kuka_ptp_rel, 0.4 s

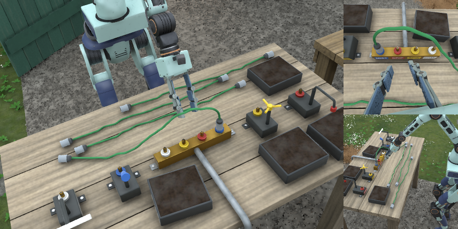R joints -9 35 -6 104 -5 8 -5, 668 29 111, 54 -3 -84, 20 -97 16, 46. Torso joints 362. Base. Camera 1409 -306 900, -66 25 -71, 43 90 -9

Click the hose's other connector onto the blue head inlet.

PTP_REL {A1 8.42, A2 -1.17, A3 2.76, A4 -3.76, A5 -2.43, A6 14.70, A7 -16.84}
